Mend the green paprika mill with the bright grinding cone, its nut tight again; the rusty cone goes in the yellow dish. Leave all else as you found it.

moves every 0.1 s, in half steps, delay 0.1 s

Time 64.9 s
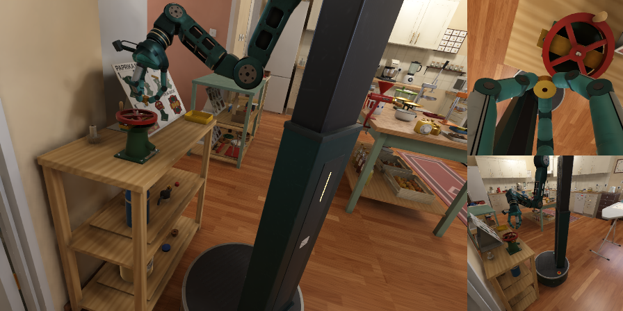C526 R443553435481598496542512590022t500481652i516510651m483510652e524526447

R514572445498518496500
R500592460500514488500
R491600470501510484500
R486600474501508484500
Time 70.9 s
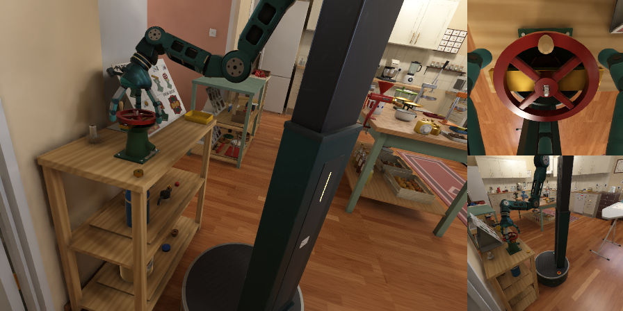C526 R431572452500600500570500572131t500426653i564537653m436537653e507522452

Rt500505500i501501500m503498500
Rt500499500i499499500m501500500
Rt500503502i485491502m513492502
Rt500515503i471483501m527484501
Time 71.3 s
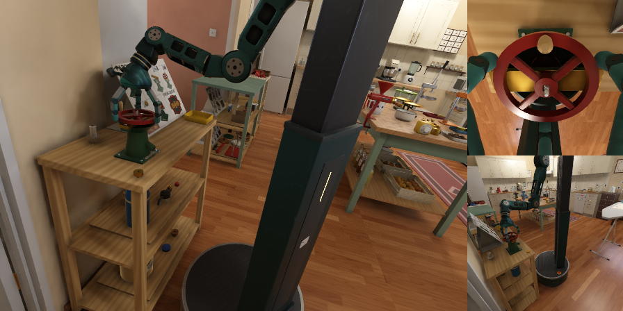C526 R431572452500600500570500572127t500429653i563536652m438536652e507522452

Rt500523502i463479498m536479498
hold
hold
R500480500
R500458500
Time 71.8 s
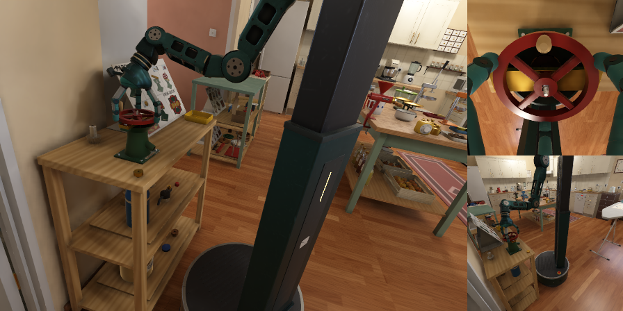C526 R431572452500600500570500572122t500431654i561535653m440535653e507522452

R501444506501500503500
R509444515502500504500
R525460540503500509500
R541478566506500516500
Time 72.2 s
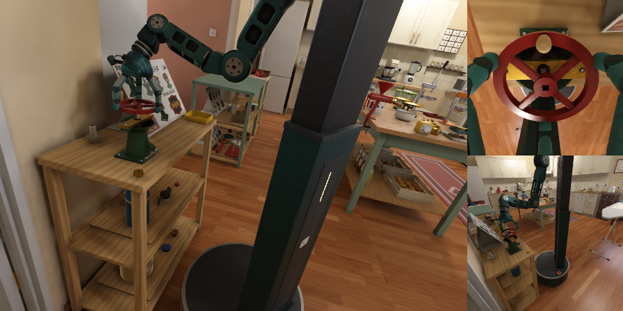C526 R432561454498600501570501572122t500431654i561535653m440535653e509522453

R553490584509498520500
R554496589509498523500
R553514591508500517500
R549536586505500508500
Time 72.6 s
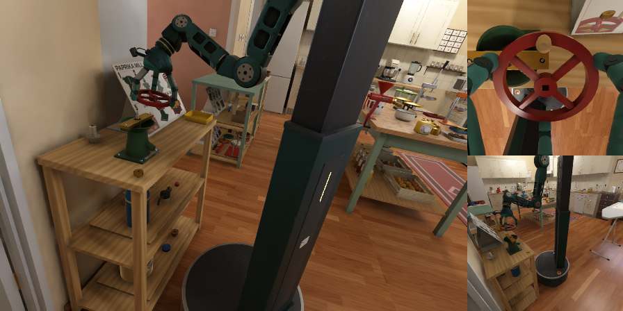C526 R441559470484598506569507573122t500431654i561535653m440535653e519525454

R539560573501498498500
R530578560498498489500
R525592549495500482500
R519596541494500480500
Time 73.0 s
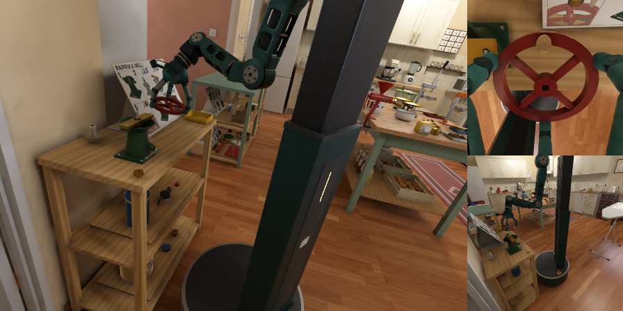C526 R450571486483598506568507573122t500431654i561535653m440535653e523525456

R516594534494500480500
R515586529493500481500
R511570519496500488500
R506550509
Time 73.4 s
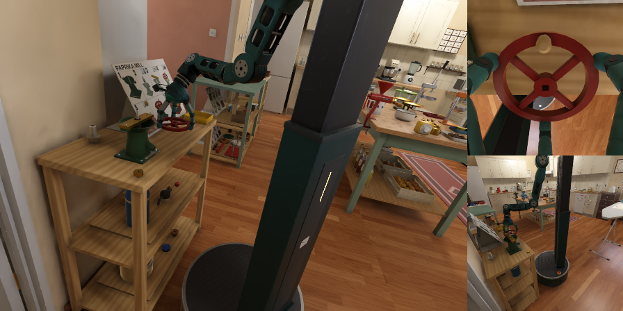C526 R454592494498600501568501573122t500431654i561535653m440535653e516523464

R503526502
hold
R501498498500500500500
hold
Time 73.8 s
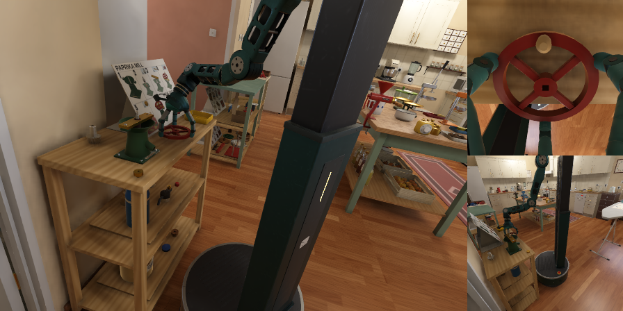C526 R455599495500600500568500573122t500431654i561535653m440535653e514522466

R500502500
R500514500
R500526500
R500526500
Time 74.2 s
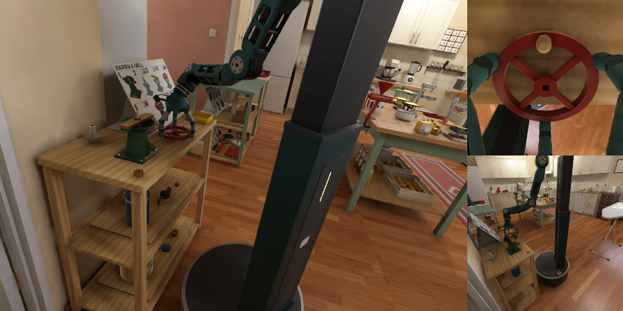C526 R455601495500600500568500573122t500431654i561535653m440535653e513521467

R500518500
R500514500
R500510500
R500504500
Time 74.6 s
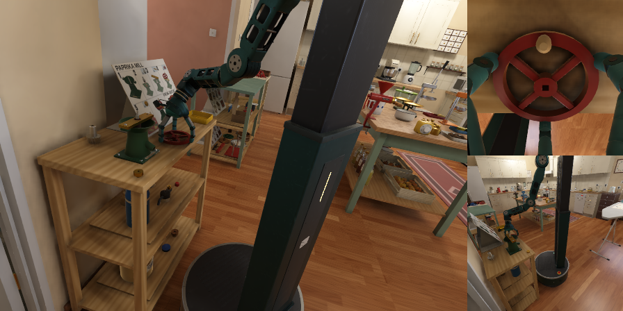C526 R455605495500600500568500573122t500431654i561535653m440535653e512521468

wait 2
R500502500t500510501i481489501m518490501
Rt500501500i500500501m500500501
Rt500499500i501500500m499500500
Rt500499500i501501500m499501500
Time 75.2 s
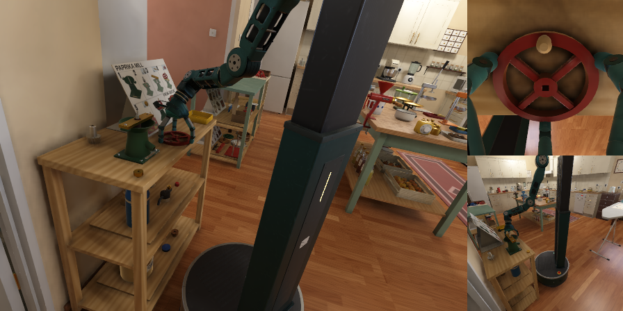C526 R455606495500600500568500573125t500430654i562536653m439535653e512520468

Rt500498500i501501500m499501500
Rt500498500i502501500m498501500
Rt500491499i507504500m493504500
Rt500488499m493504500
R500500500500502500500t500489498
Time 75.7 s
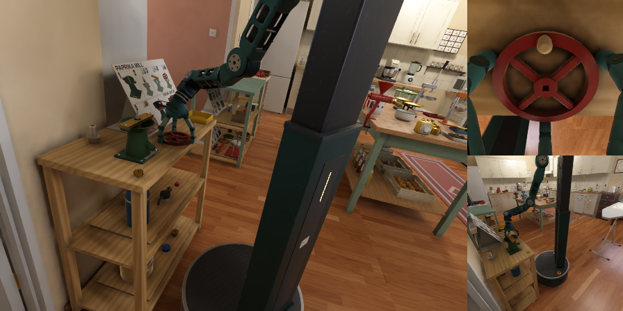C526 R455606495500600500568500573134t500425654i566538652m435538653e512520468

Rt500497499m498501500
Rt500502500
hold
R500496500
R498476499
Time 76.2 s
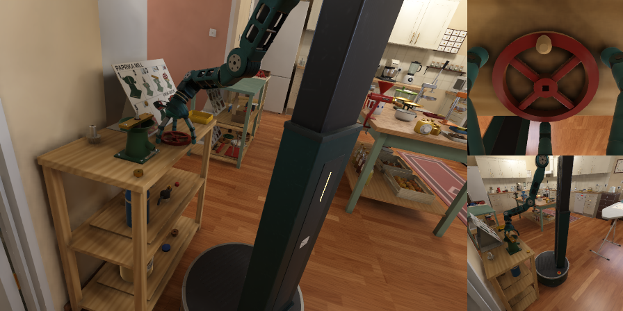C526 R455606495500600500569500572146t500418652i570541652m430541653e512521468

R500454500
R501440498
R501434498t500503500i497498500m502499500
R497430491502500504500t500508500i492496500m507496500
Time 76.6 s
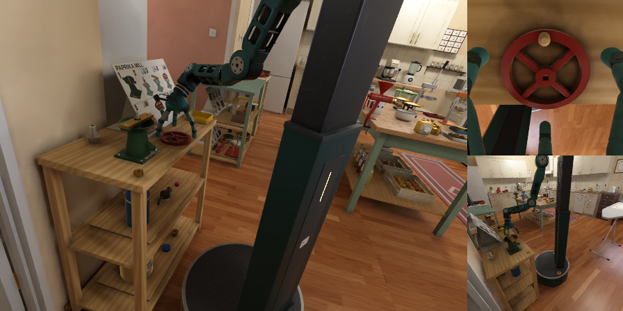C526 R455596495500600500569500572146t500419653i570540652m430541653e516522464

R491426485503500509500t500512500i490494500m510494500
R488418474505500515500t500510500i490494500m509495500
R484412466507500519500t500507500i490494500m509495500
R479410458508498522500t500505500i490494500m509495500
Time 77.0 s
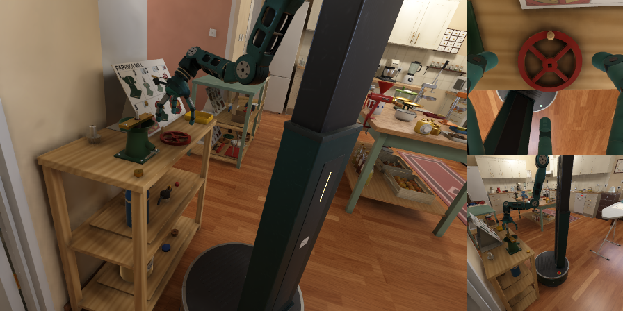C526 R453578491491600504569503572120t500431653i558534653m440535653e521525458

R476416452506498520500t500505500i490494500m509495500
R470432440504500519500t500506500i490494500m509495500
R461450427501500517500t500507500i490494500m510494500
R453474418499500513500t500508500i490494500m510494500
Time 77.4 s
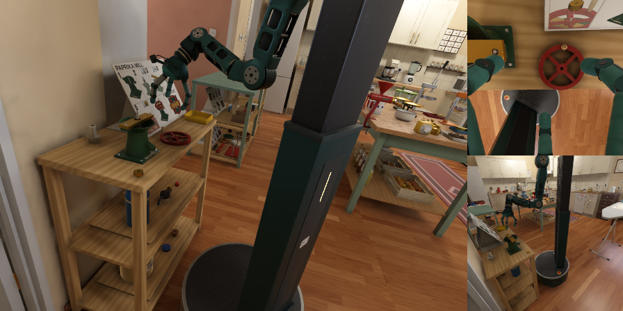C526 R448563482478597508568509573101t500437653i548528652m450529653e525526454

R451496414495498511500t500509500i490494500m510494500
R452512412493498507500t500509500i496497500m509495500
R454522416492498505500t500508500i496498500m505497500
R462522433492498505500t500510500m504498500
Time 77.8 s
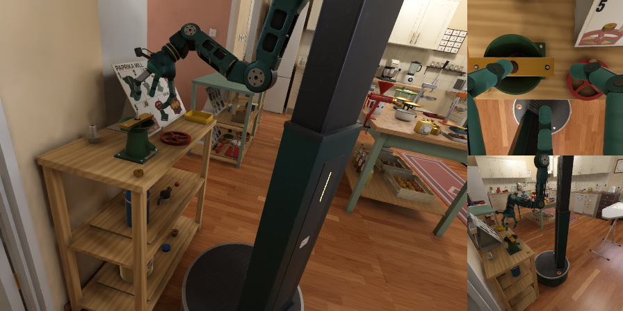C526 R437561463471595506566516573076t500448653i537521653m461522653e525526450

R474516452t500502499i496498499m503498499
R486508474496500502500t500506499i490494498m510494498
Rt500504500i500500501m501500500
Rt500505499i497498499m504498499
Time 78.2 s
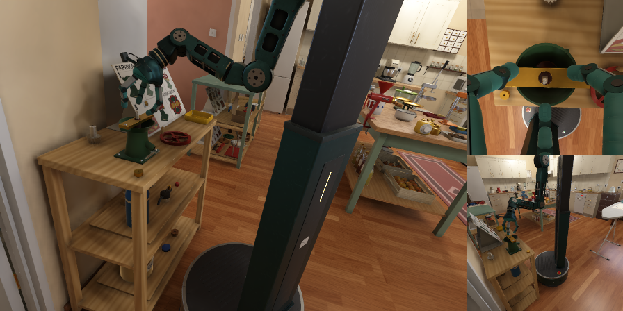C526 R431564452469595502566520573064t500455652i532519652m467519652e524526449

Rt500502501i505503501m496503501
Rt500501500
R497504501500500493500
R492510502500500481500
